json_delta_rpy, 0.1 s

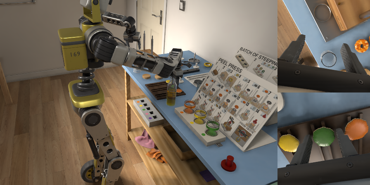R 512 -17 25, 0 0 -100, -2 -100 0, 49. L 383 367 170, 26 32 -91, 78 -62 0, 72. Base. Camera -163 -1164 716, 31 81 -49, 93 -35 0

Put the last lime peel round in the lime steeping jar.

{"right": {"position": {"x": -0.6, "y": 0.2, "z": -1.4}, "rotation": {"roll": 0.0, "pitch": 0.1, "yaw": 0.0}, "grip": 0.42}}
